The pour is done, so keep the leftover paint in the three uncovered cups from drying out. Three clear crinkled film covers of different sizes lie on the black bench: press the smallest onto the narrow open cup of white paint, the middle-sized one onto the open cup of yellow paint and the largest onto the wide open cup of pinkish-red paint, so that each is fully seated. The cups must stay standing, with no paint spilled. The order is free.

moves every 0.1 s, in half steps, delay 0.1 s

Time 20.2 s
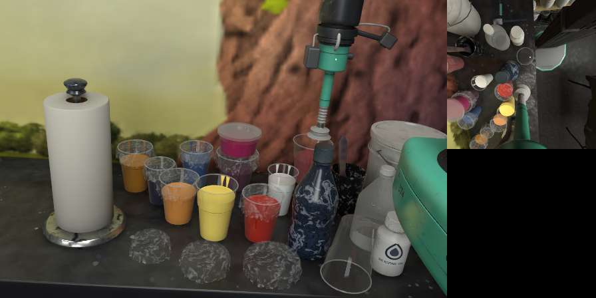C523 R545570440499600499501499400040e562446386

hold
R491502496502492501500
R478504493507482503500
R460510487513468503500
R447516484515454503500
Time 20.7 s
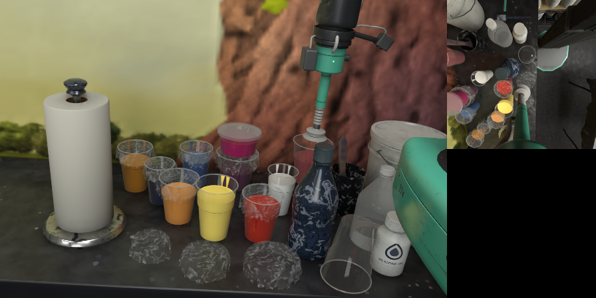C523 R543571439498600503510503401040e561446385

R440522481517448502500
R440526479517446504500
R442530481517446504500
R442534483517446502500
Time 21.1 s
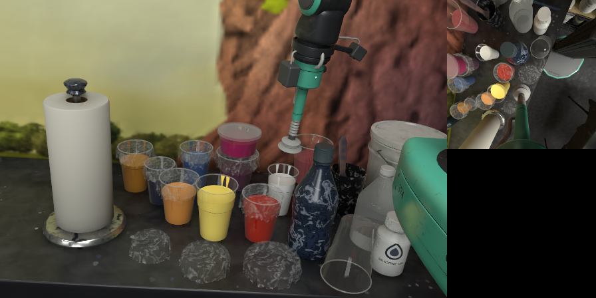C523 R531576436493599513545515412040e557446383

R442538481519444502500
R442542481519444502500
R444544482519446502500
R444548482518446500500
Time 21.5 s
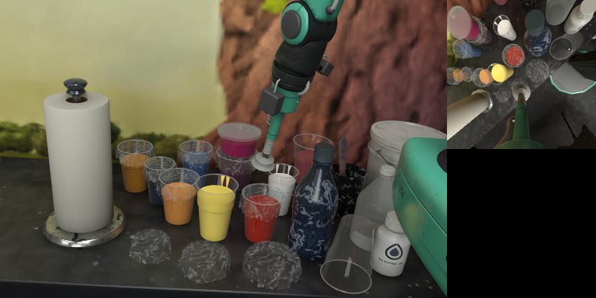C523 R519585432486596522576525440040e551449384

R444550482518448500500
R444554480520448499500
R450552481520452499500
R457546484518456500500
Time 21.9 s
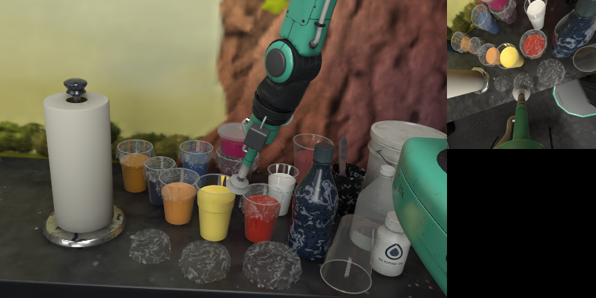C523 R508595429477593528592530476040e542456388

R467536489515466501500
R475528491512474499500
R486516495508484500500
hold
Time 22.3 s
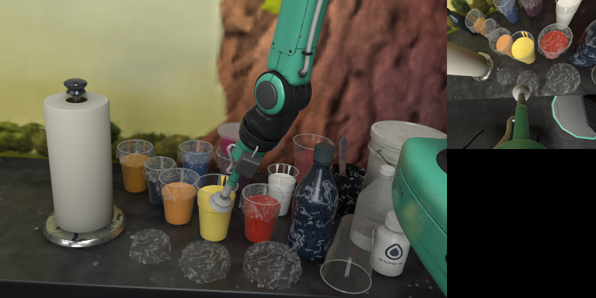C523 R501603427471590532595530500040e535463391

hold
hold
hold
hold
hold
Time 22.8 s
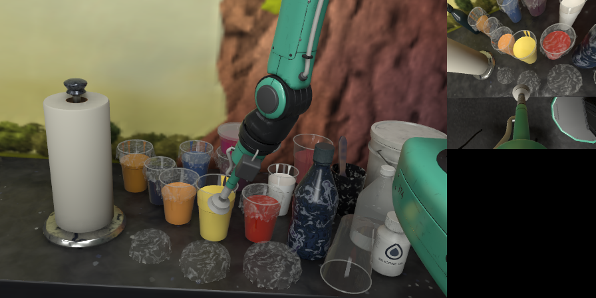C523 R501603427471590532595531502040e534464392

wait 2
R500510500e504510499
R500526500e504528499
R502542500e504542499
R502550500e500550502
R500556500e497556505
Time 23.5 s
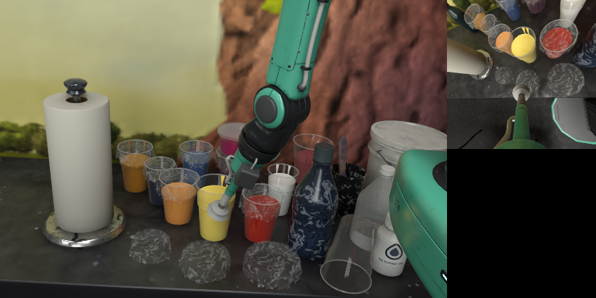C523 R501607427471590532595531502040e534469391

R500554500e497554505
R500546500e500546500
R502532500e507534494
hold
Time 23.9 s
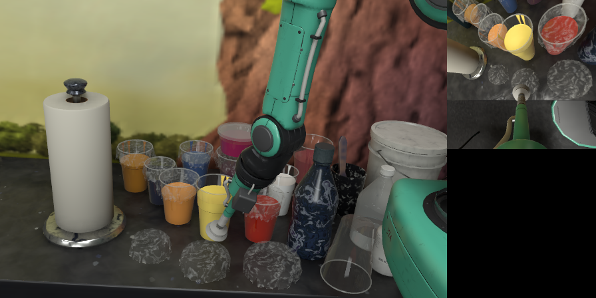C523 R501618427471590532595531502040e534481392

hold
R500500500
hold
hold
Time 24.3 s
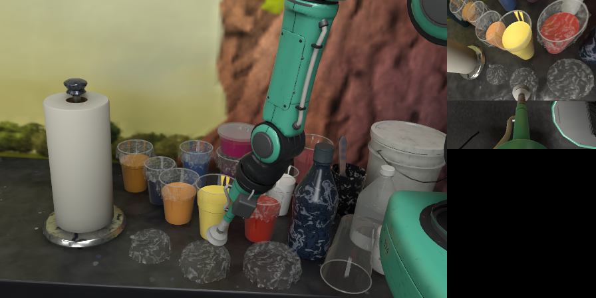C523 R501621427470590532595531502040e534482391

R496526511500500500460
R493552522500502500500
R488564526
R483558525
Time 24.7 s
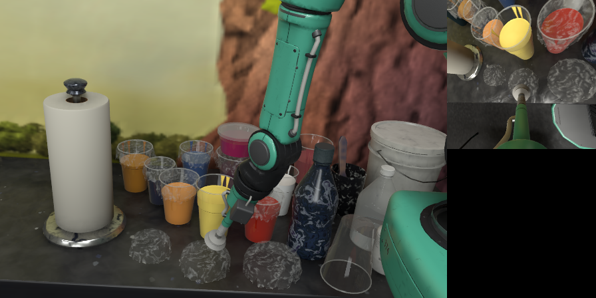C523 R501626429471590532595530501040e532487395

R486544518
R488534511
R491524506
R497518503
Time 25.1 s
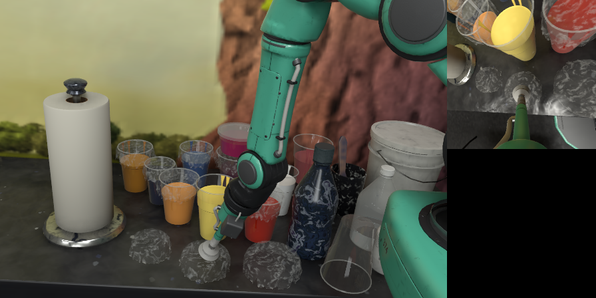C523 R497636433471590532595530501000e528497400

R500498500
R502478500
R497456505
R495444505
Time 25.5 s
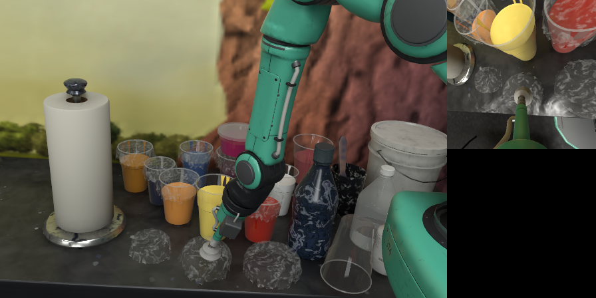C523 R497636433471590532595530501000e528497400

R495460505
hold
R497500503
R497502503503500503500
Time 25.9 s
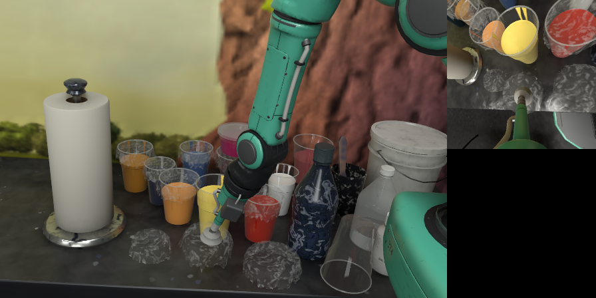C523 R497628433472591531595530501000e531490397

hold
hold
hold
hold
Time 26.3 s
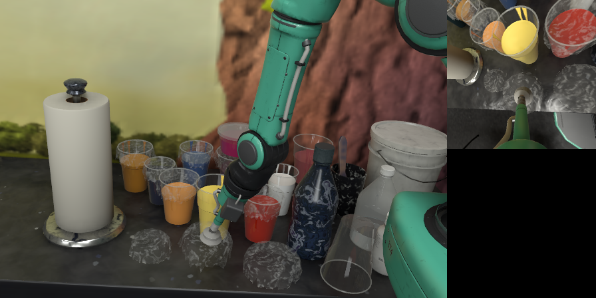C523 R497628433471590532595530501000e531490397

R497502503
R495504503
hold
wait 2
R497478503503500503500
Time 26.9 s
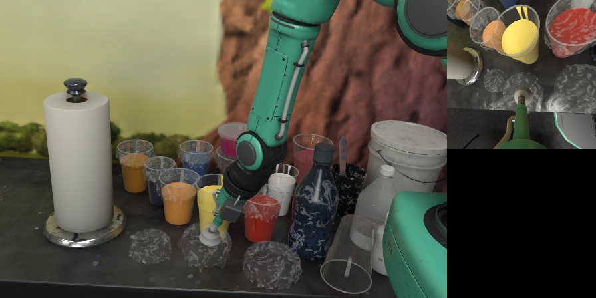C523 R497628433471590532595530501000e531490397

R497454503505500503500
R499428502505500505500
R499414502505500505500
R499404506508500506500
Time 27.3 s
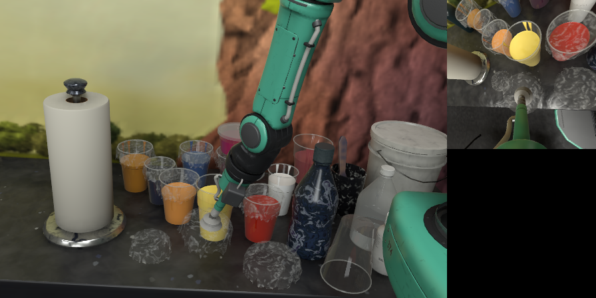C523 R497617433469589534595532501000e534484393

R498404511508502506500
R501410522508504506500
R503416540505508505500
R507438562503512503500
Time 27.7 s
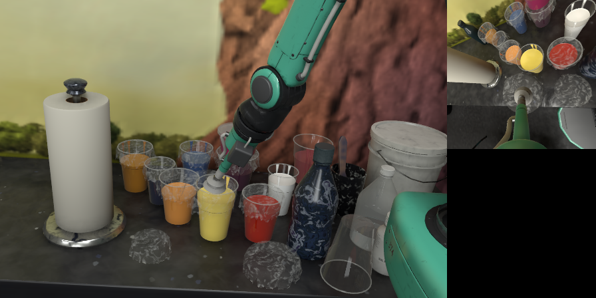C523 R497597436467586538593535501000e544470383

R510460584502514501500
R512492596502516500500
R514518595500514500500
R514540575500512500500
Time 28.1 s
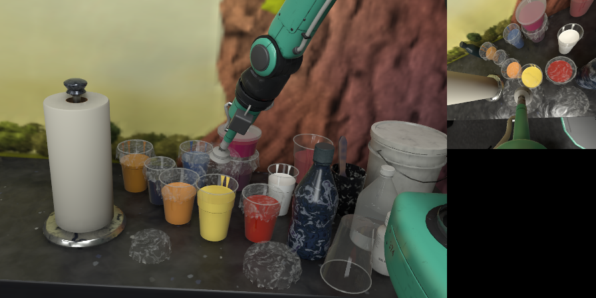C523 R499590452471587540593535491000e547469384

R512552551502508501500
R506548527502504500500
R503538512
R499520506502500501500
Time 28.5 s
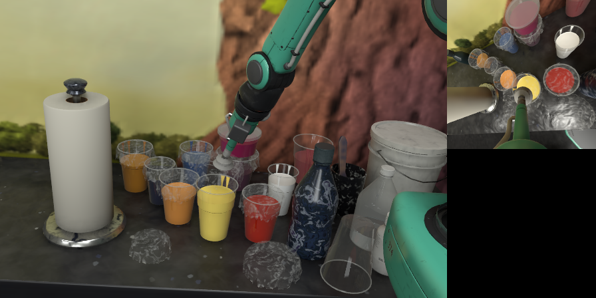C523 R501600461474588540593534486000e544477394

hold
R499502502
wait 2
R496504507
R494508510
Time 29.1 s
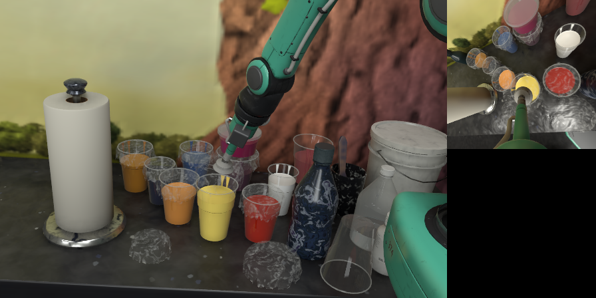C523 R501601461474588540593534486000e544478395

R494512510
R496512507
R497512505
R497512505
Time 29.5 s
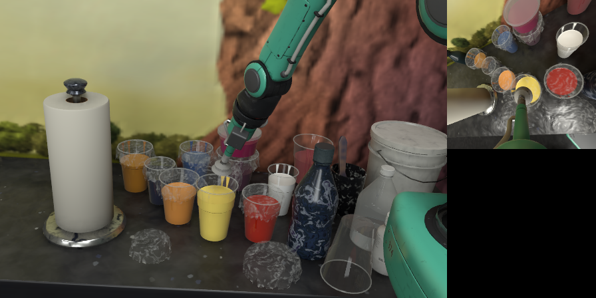C523 R501603462474588540593534486000e543480397

R497514505
R497514507
R497512507
R497512507
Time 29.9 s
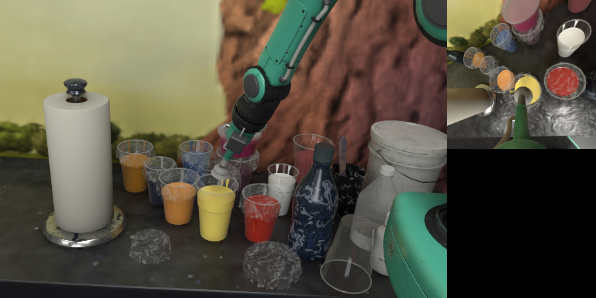C523 R500606462474588540593534486000e542481398

R497512505
R497514505500500500500
R497514505497500497500
R497512507495500495500
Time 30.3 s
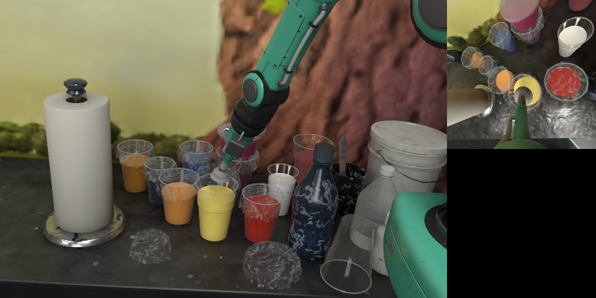C523 R500608463474588540593534486000e541483399

R497512507493500496500
R497512505493500496500
R497514505493500496500
R497514505492500494500
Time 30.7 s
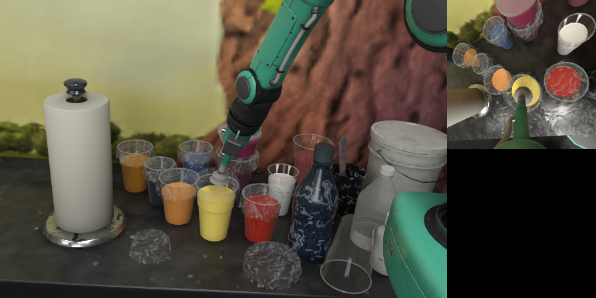C523 R500610463478591534594529484000e540485401

R499512504492500494500
R499510502493500496500
R499510502
R498514500
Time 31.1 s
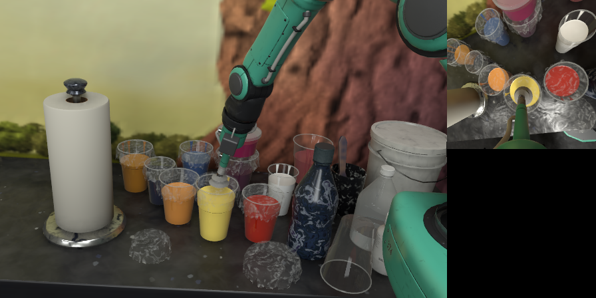C523 R500612464482595527596523482000e539488403

R500516500
R500520500
R500522500
R501526498
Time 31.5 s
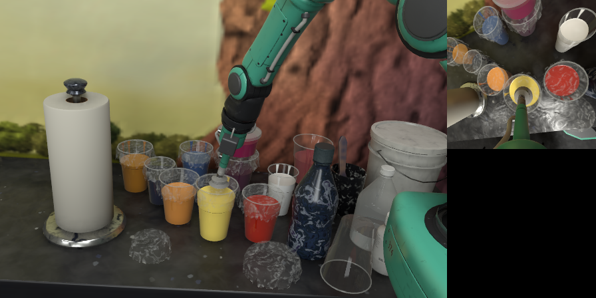C523 R500613464483595527596522482000e539489403

R501530498
R501534496
R497502503
hold
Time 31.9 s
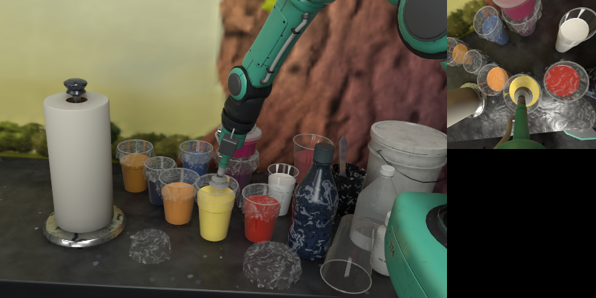C523 R500613464483595527596523482000e538489404

hold
R499502502
hold
hold
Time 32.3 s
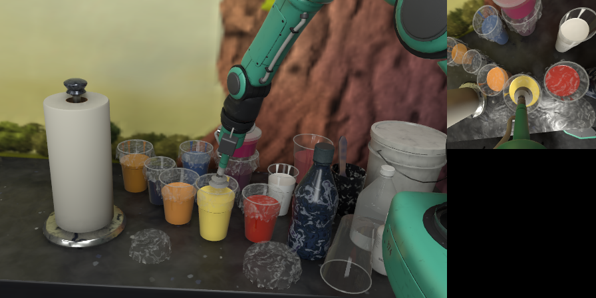C523 R500613464483595526596522482000e539489403

R499502502500500500530
hold
hold
hold
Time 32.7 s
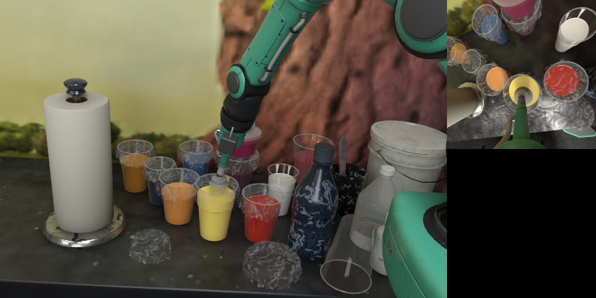C523 R500613464484595525596521482040e539489404

R500498500
R503488495
R503476493
R500458492502500501500
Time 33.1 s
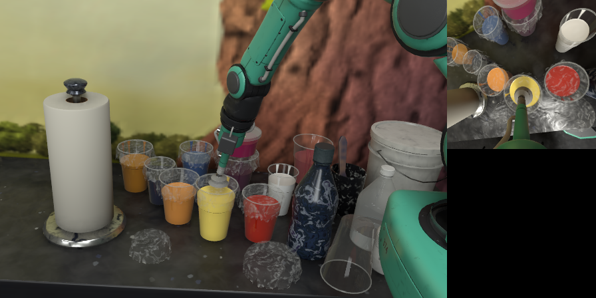C523 R499613464483595526596522482040e539487403

R491444490507498503500
R473436473512492507500
R453438451517486512500
R438458437518482514500
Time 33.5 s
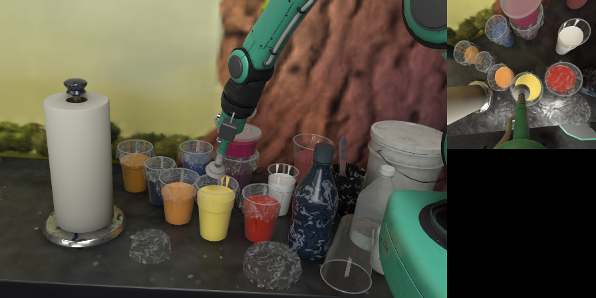C523 R498604462481594529596524484040e541480396

R430480428518478514500
R428506429511478510500
R431526434505480505500
R440554444498482500500
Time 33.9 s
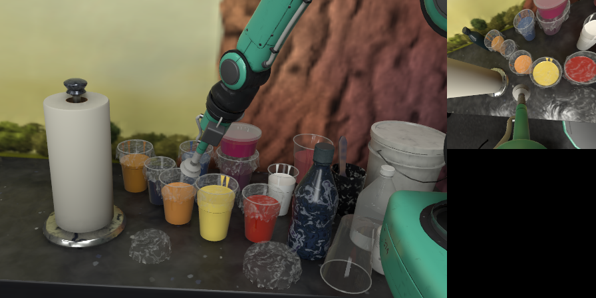C523 R486597449468587537594534501040e539475387

R454576455495486495500
R473584472492492494500
R486576485495498495500
R496560493497500497500
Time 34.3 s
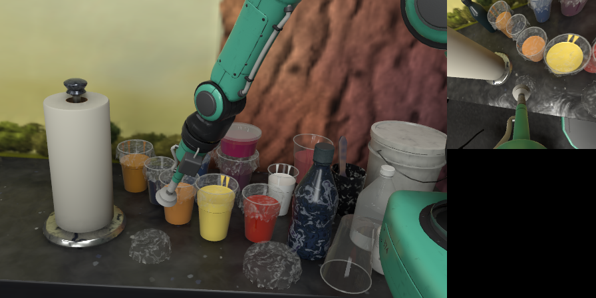C523 R474611439466589531594532511040e530484389

R501542496
R501522498
R502506500
Re517514486
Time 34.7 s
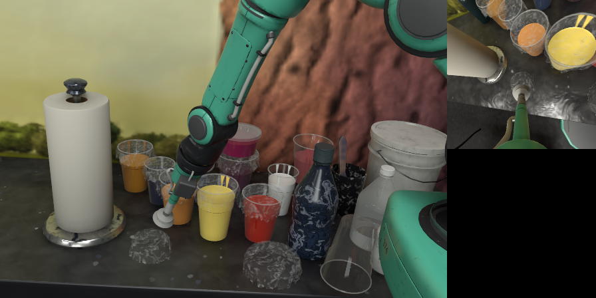C523 R474621438467590529595531510040e526491392

Re519514485
Re519514485
Re519514485
R502498500e524518480
R504496499
Re521510485
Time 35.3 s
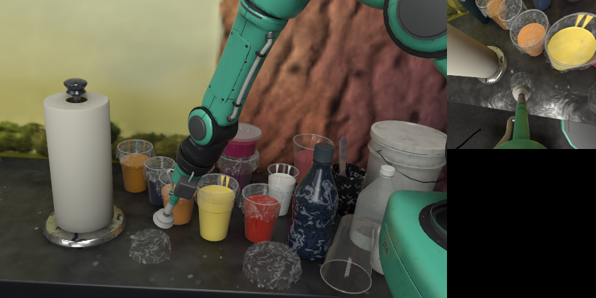C523 R474621438467590529595531510040e526490392

Re519512485
Re519514485
Re519514485
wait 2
R487526505500498500460
R472554513
R471566515500498500500
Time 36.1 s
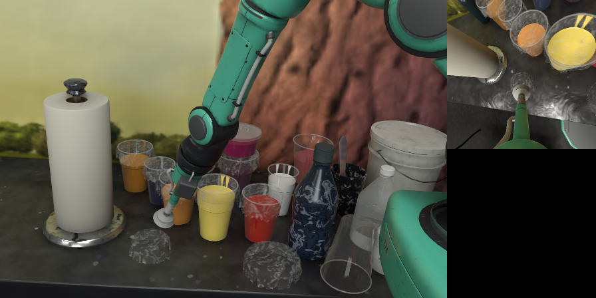C523 R473622438467590530594531511040e525492393

R476556518
R483546514
R488534511
R493522506
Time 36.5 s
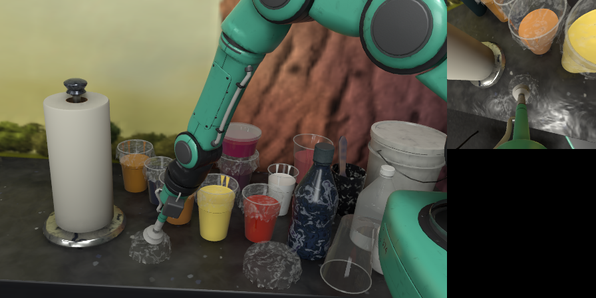C523 R468635442467590529594531512000e520504397

R497516503
R500500500
R501478498
R497452503
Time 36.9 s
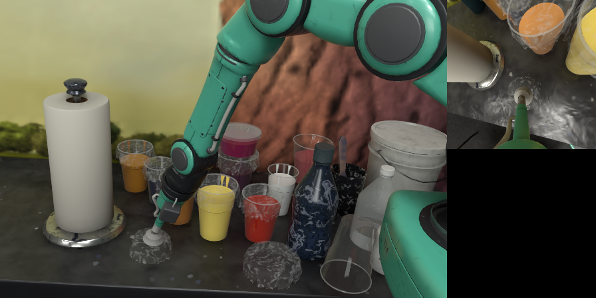C523 R467637443468590529595530511000e519507398

R495444505
R493464506
R495488503
hold
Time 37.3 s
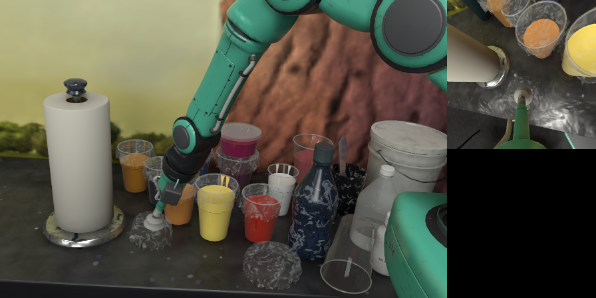C523 R467627443467590528594531511000e521500396

hold
R498502500503500503500
hold
R497488503
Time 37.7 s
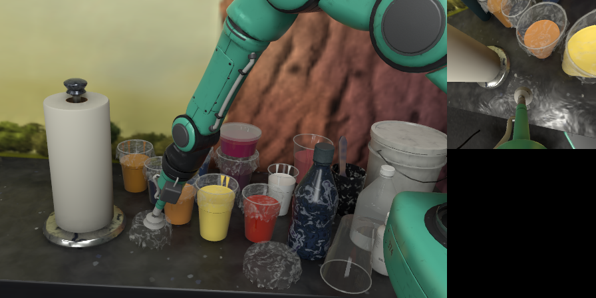C523 R467627443467590529594531511000e521500396

R495464503
R497436503503500503500
R499416502
R499402504503500503500
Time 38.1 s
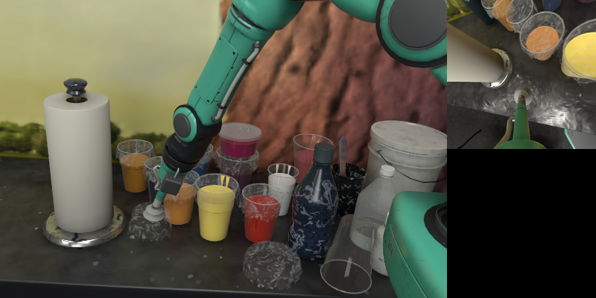C523 R467620443466590529594531512000e523494394

R504396507503502503500
R518404516503506503500
R538414528505510503500
R557436540505514505500
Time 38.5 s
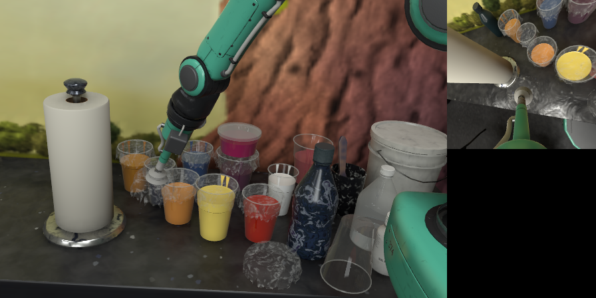C523 R469599444465589531594533511000e531481388

R574458552505518505500
R584480558505520503500
R587494562505522503500
R589500561505522503500
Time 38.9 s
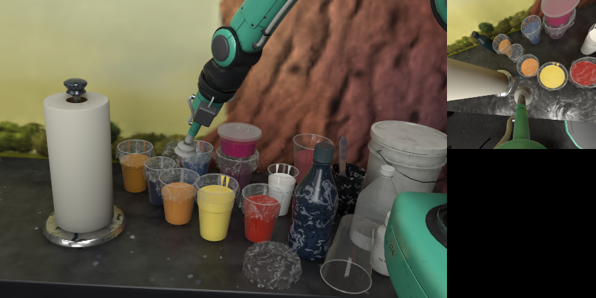C523 R483588453468587537594535500000e541474387

R589502561503524503500
R591502563502524501500
R589502563504522501500
R591500563504522499500
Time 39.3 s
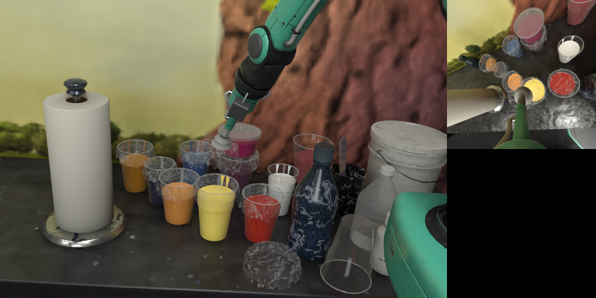C523 R502588465473587542592536485000e548473390

R591500561502522500500
R591502561502524500500
R591504561502522500500
R588514559502522500500
